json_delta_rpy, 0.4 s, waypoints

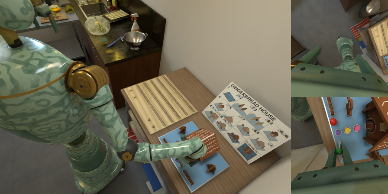R 15 -683 104, -1 0 -100, 71 -71 0, 21. L 347 223 520, 0 0 -100, 0 -100 0, 110. Base. Camera -287 -529 942, 62 16 -77, 29 -96 3

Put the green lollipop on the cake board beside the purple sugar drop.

{"right": {"position": {"x": 0.2, "y": 0.6, "z": -11.3}, "grip": 0.17}, "left": {"position": {"x": 0.2, "y": 0.1, "z": -0.1}}}
